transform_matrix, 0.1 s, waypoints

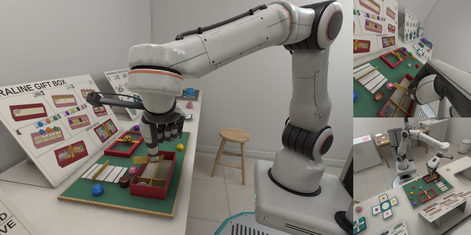R 492 284 87, 4 -8 -100, 35 -93 9, 0, tips 21 60 176, 24 75 178, 9 64 89, -14 60 80, -31 60 72. Base. Camera 280 673 358, 34 -88 -33, -93 -37 3
matrix: 0.935 0.353 0.045 0.492 0.355 -0.931 -0.079 0.284 0.014 0.090 -0.996 0.087; gripper: 0.000; thumb: 0.021 0.060 0.176; index: 0.024 0.075 0.178; middle: 0.009 0.064 0.089; ring: -0.014 0.060 0.080; little: -0.031 0.060 0.072
base: 0.000 0.000 0.000

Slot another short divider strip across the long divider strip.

matrix: 0.990 0.136 0.030 0.470 0.139 -0.985 -0.104 0.278 0.015 0.107 -0.994 0.081; gripper: 0.001; thumb: 0.028 0.094 0.161; index: 0.030 0.041 0.160; ring: -0.014 0.061 0.079
